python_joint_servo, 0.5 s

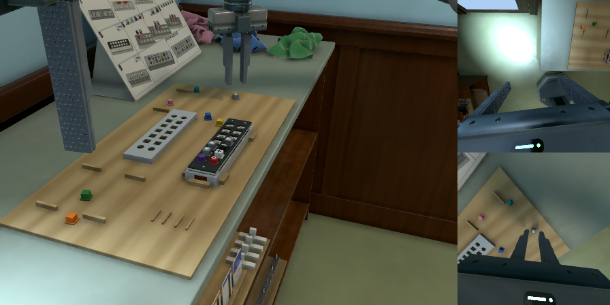R joints 83 75 -84 97 -92 89 -99, 540 -549 62, 0 1 -100, -85 -52 0, 27. L joints 112 48 -87 108 -70 103 -117, 540 259 284, 0 0 -100, 0 -100 0, 128. Torso joints 605. Base. Camera 358 489 459, 16 -85 -50, -98 -19 1
right.servo_j([1.448, 1.311, -1.464, 1.695, -1.601, 1.556, -1.733])
right.gripper.move(0.027)
left.servo_j([1.952, 0.834, -1.527, 1.881, -1.222, 1.798, -2.048])
left.gripper.move(0.128)
torso.move(0.605)
base.move(0.000, 0.000, 0.000)

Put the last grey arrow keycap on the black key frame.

right.servo_j([1.404, 1.306, -1.480, 1.700, -1.629, 1.503, -1.748])
